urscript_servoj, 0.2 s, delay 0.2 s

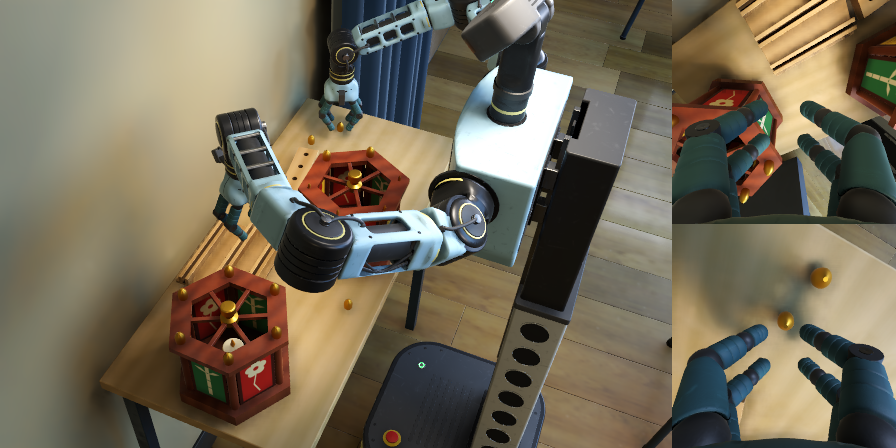R joints 90 60 -111 91 -91 69 8, 492 -334 44, 0 0 -100, -91 -41 0, 27, tips 19 -22 131, 19 22 131, -19 22 131, -19 -22 131. L joints 131 54 -123 110 -69 84 -71, 444 239 245, 0 0 -100, -48 -88 0, 28, tips 18 22 131, 19 -22 131, -19 -22 131, -19 22 131. Torso joints 695. Base. Camera -65 1085 1285, 25 -64 -73, -92 -39 2
servoj([1.5733, 1.0391, -1.9351, 1.5919, -1.5807, 1.2048, 0.1361]) # right
rq_move(192) # right
set_thumb([0.019, -0.022, 0.131]) # right
set_index([0.019, 0.022, 0.131]) # right
set_middle([-0.019, 0.022, 0.131]) # right
set_ring([-0.019, -0.022, 0.131]) # right
servoj([2.2777, 0.9503, -2.1503, 1.9152, -1.1972, 1.4646, -1.2460]) # left
rq_move(192) # left
set_thumb([0.018, 0.022, 0.131]) # left
set_index([0.019, -0.022, 0.131]) # left
set_middle([-0.019, -0.022, 0.131]) # left
set_ring([-0.019, 0.022, 0.131]) # left
set_torso([0.695])
set_base([0.000, 0.000, 0.0000])

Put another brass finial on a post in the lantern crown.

servoj([1.5159, 1.0126, -1.9466, 1.5549, -1.5989, 1.1444, 0.1355]) # right
rq_move(220) # right
set_thumb([0.019, -0.017, 0.131]) # right
set_index([0.019, 0.013, 0.131]) # right
set_middle([-0.019, 0.017, 0.131]) # right
set_ring([-0.019, -0.017, 0.131]) # right
